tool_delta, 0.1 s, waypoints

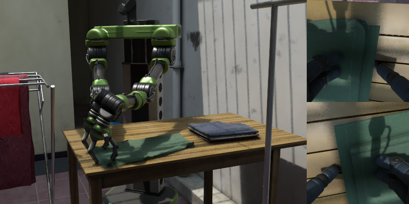R -267 507 1587, 11 99 4, 94 -12 33, 52, tips 0 -37 145, 12 33 146, -12 32 147. L -211 507 1434, 11 99 4, -94 12 -33, 51, tips 0 36 146, 12 -32 147, -12 -32 147. Base. Camera 1328, 0 18 98, 100 1 0

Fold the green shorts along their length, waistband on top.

R501507505498500500488t500506500i500494500m500494500 L501494505502500500488t500495500i500507500m500506500 B500500500
